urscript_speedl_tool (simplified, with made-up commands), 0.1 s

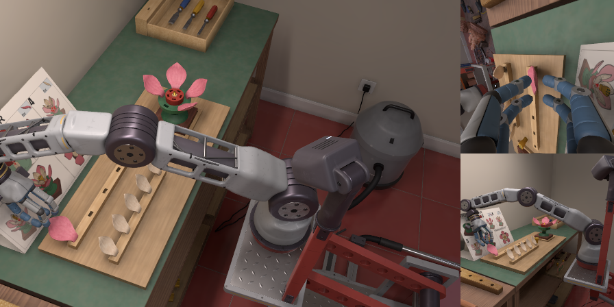R -379 1037 591, 54 82 -19, -78 57 27, 17, tips 18 -16 146, 18 17 146, -18 17 146, -18 -17 146. Base. Camera 1147, 7 78 62, 100 -9 0

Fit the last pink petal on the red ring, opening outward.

speedl(in_tool([0.001, 0.001, 0.078, 0.00, 0.00, 0.00]), a=5)
rq_move(220)
set_thumb([0.000, 0.012, 0.001])
set_index([0.000, -0.010, -0.001])
set_middle([0.000, 0.000, 0.000])
set_ring([0.000, 0.000, 0.000])
set_base([0.000, 0.000, 0.00])
